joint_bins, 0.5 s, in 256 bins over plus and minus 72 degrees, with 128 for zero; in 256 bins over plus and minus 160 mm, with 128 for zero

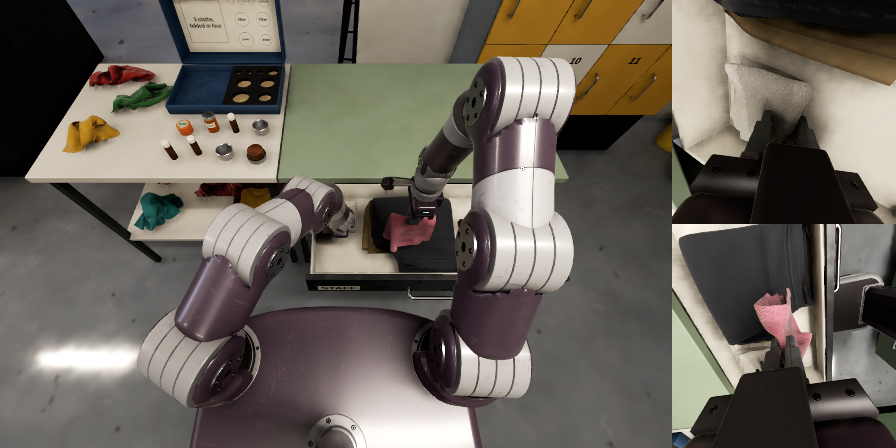R joints 3 35 13 112 0 20 87, 422 -206 239, 0 0 -100, -100 0 0, 9. L joints -29 66 42 50 -95 12 32, 520 -12 31, 42 0 -91, -91 -1 -42, 35. Torso joints 743. Base. Head 0 60. Camera 9 -1 929, 50 0 -87, 0 -100 0

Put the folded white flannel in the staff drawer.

128 128 128 128 128 128 128 13 130 156 54 180 189 122 67 141 128 128 128 128 128 128
